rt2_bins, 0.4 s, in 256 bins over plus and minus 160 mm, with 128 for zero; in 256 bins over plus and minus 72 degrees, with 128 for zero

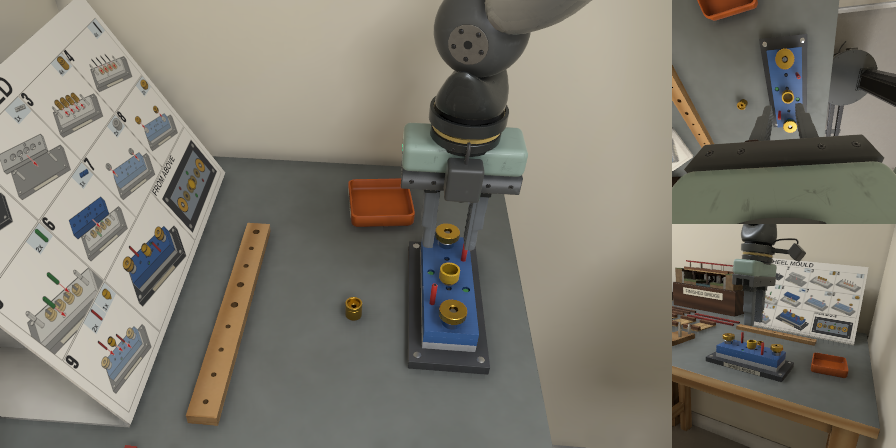R 472 -172 110, 0 0 -100, -100 0 0, 32. Base. Camera 546 321 532, 7 -76 -64, -100 -9 0

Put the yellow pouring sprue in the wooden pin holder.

0 122 126 100 128 128 128 181 128 128 128
